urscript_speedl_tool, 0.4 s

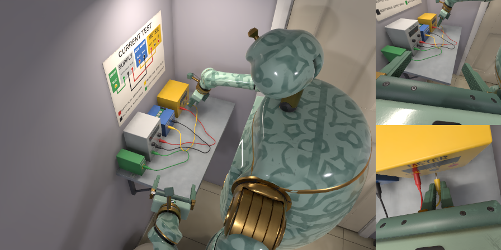R 13 941 1054, -42 89 18, 38 -1 92, 11. L -44 804 499, 9 32 94, 96 21 -17, 110. Base. Camera 993, 0 72 69, 100 0 0

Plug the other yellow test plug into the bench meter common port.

speedl(in_tool([0.005, -0.002, 0.003, 0.01, -0.01, 0.00]), a=5) # right
rq_move(254) # right
speedl(in_tool([0.000, 0.000, 0.000, 0.00, 0.00, 0.00]), a=5) # left
rq_move(0) # left
set_base([0.000, 0.000, 0.000])
